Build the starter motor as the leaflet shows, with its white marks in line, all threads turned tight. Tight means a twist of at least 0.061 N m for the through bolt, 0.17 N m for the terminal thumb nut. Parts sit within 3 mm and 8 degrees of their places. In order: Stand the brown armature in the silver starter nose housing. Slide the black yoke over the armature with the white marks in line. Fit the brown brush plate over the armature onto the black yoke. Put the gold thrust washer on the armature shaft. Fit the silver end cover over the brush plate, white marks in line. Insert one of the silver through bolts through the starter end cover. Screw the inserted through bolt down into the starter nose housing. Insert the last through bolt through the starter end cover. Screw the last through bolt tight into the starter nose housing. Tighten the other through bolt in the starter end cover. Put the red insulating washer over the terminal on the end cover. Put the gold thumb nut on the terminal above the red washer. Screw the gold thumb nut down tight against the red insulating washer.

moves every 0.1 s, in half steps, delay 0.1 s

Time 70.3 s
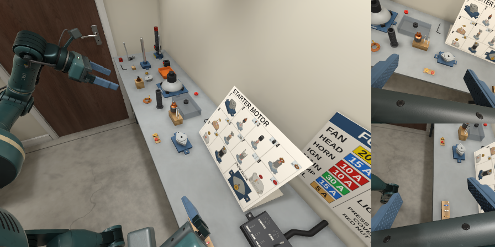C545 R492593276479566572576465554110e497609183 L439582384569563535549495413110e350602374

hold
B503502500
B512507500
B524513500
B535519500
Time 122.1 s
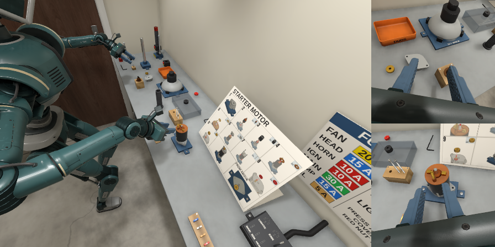C545 R489634375557560556570500429026e409587289 L418630524581557487484500401049e299609530

R431570546497506503500
R435568543497506503500
R442564539499506502500
R456548530
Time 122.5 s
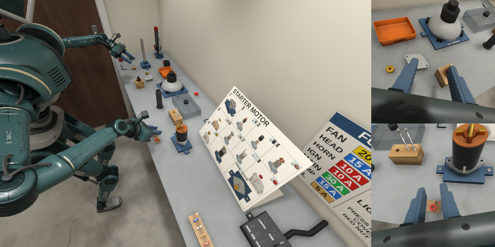C545 R473649385558562553567500426024e412594291 L418630524581557487484500401049e299609530

R470528520
R477518514498500500500e493536506
R480516511499502502500e483550504
R488512503e484534502
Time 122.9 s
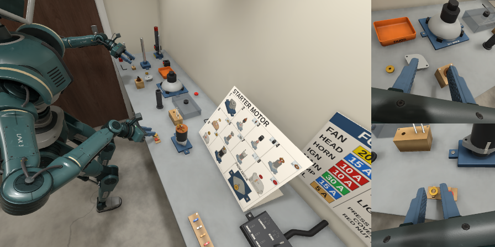C545 R466657391558563552566500425024e413602293 L418630524581557487484500401049e299609530

hold
hold
R504502501
R515514509
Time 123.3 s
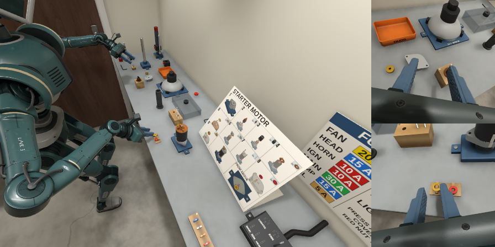C545 R464659391558564551565501424024e410606293 L418629524581557487484500401049e299609530

R524526515498500499500
R525528516
R518520514
R508510508
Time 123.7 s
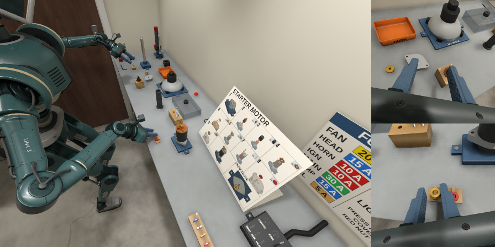C545 R468663394559564550565500424024e412612297 L418630524581557487484500401049e299609529

hold
R500500500
hold
hold
R501502498
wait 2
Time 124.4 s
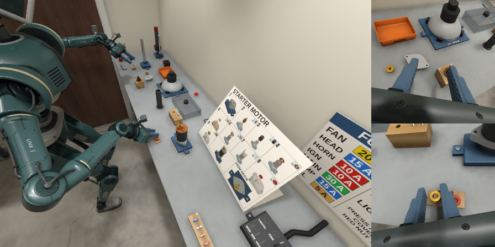C545 R470665395559564550565500424024e413613298 L418630524581557487484500401049e299609529

hold
R500500498500500500497
hold
R500500500500500500497
hold
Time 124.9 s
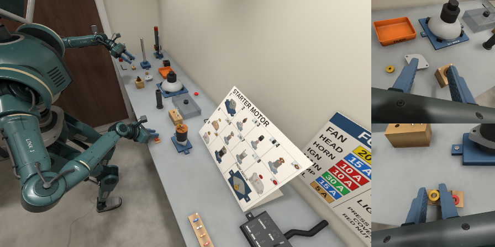C545 R470665394559564550565500424021e413613298 L418630524581557487484500401049e299609529

R500500500500500500497
R500500500
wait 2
R500494500
R500482500
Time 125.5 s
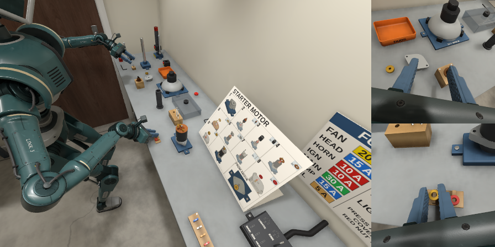C545 R470665394558564550565500424017e413613298 L418630524581557487484500401049e299609529

R508468498
R524458496500502500500
R537446493500504500500
R547436488500506500500
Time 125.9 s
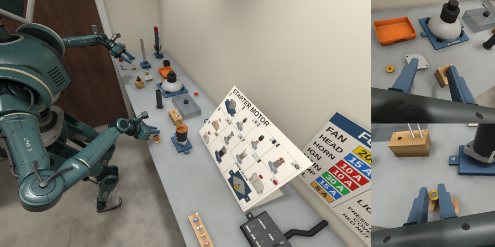C545 R473657394559564550565500424017e414610297 L418630524581557487484500401049e299609529

R550428487500506500500
R550426487500506500500
R551426489500506500500
R551428489500506500500
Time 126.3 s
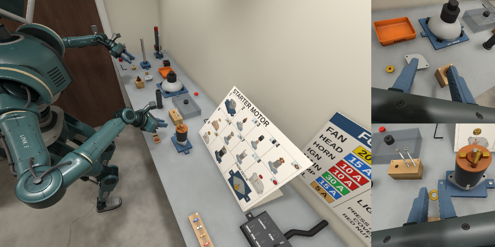C545 R484641391561564547561500421017e417605297 L418630524581557487484500401049e299609529

R545436491500506500500
R535448491500506500500
R523464494
hold
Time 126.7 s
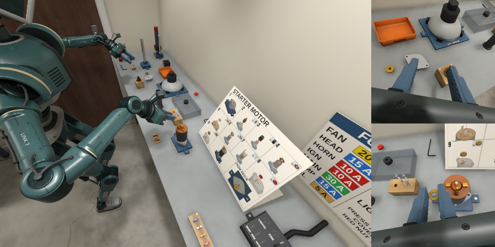C545 R492628389563564544558500418017e421602299 L418630524581557487484500401049e299609529

hold
hold
R520502491
R538504480
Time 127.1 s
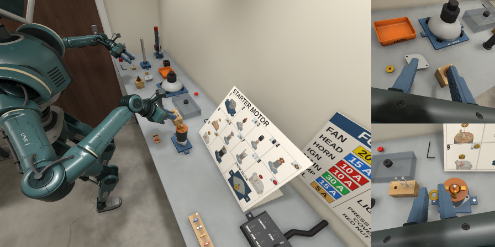C545 R493627389563564544558500418017e421602300 L418630524581557487484500401049e299609529

R546506476
R542508479
R528514487
R509522496
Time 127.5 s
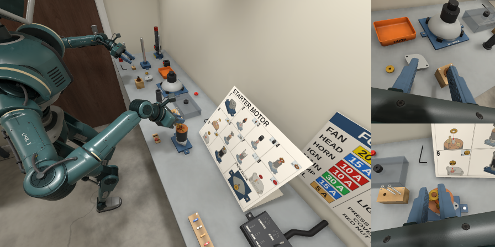C545 R503629384563564544557500418017e422602300 L418630524581557487484500401049e299609529

R500526500
R500522500
R500512500
R500504500
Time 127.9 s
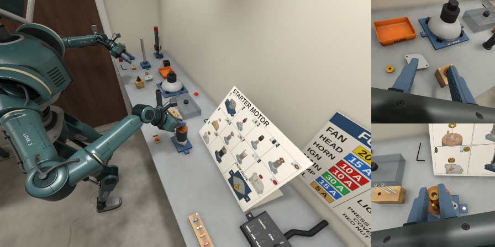C545 R503634384563564544558500418017e422604301 L418630524581557487484500401049e299609529

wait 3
R500500498
R500504498502500500500
R500508500
R500510500
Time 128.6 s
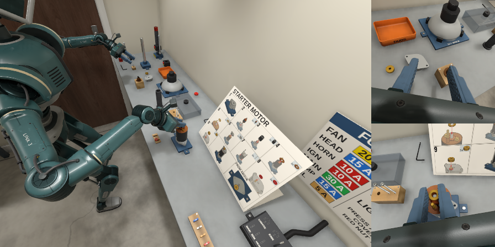C545 R503634383563563545557500418017e421604300 L418630524581557487484500401049e299609529

R500508500
R500508500
R500510500e502494500
R500510500e502494500
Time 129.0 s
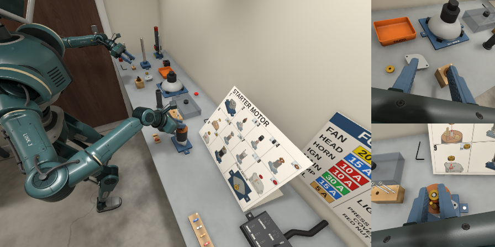C545 R503636383563563545557501418017e421605300 L418630524581557487484500401049e299609529

hold
hold
hold
R500500500500500500507
hold
